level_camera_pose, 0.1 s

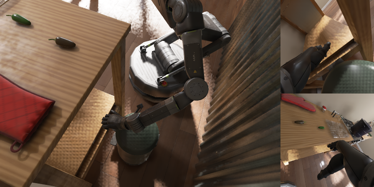R -119 305 731, 0 100 0, -92 0 -39, 96, tips 15 -12 123, 21 106 124, 4 106 125, -13 107 122, -28 104 102. L -64 978 352, -10 99 -1, 91 9 -40, 0, tips 64 -96 80, 23 -80 105, 5 -85 111, -13 -79 105, -32 -68 91. Camera 1367, 7 86 50, 100 -8 0
R470576433500600500408500461096t500500500i500500500m500500500r500500500l500500500 L484745338490599499591509460000t500500500i500500500m500500500r500500500l500500500

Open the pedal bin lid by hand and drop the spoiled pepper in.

L483748338488599498591510459000t501500500l500499500
